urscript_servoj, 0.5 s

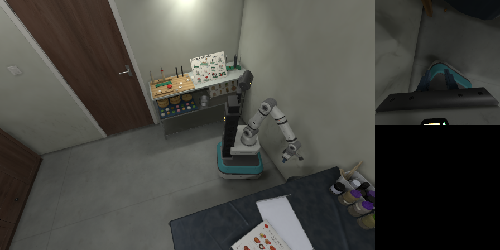R joints 50 7 125 0 48 -1, 308 -297 629, 0 0 -100, -76 -65 0, 34. Torso joints 112. Base. Camera -355 -1097 2014, -13 66 -74, 99 7 -11
servoj([0.8744, 0.1273, 2.1837, -0.0025, 0.8321, -0.0088])
rq_move(175)
set_torso([0.112])
set_base([0.000, 0.000, 0.0000])

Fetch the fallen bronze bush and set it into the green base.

servoj([0.8743, 0.1209, 2.1793, -0.0025, 0.8426, -0.0086])
set_torso([0.060])
set_base([0.000, 0.000, 0.0003])
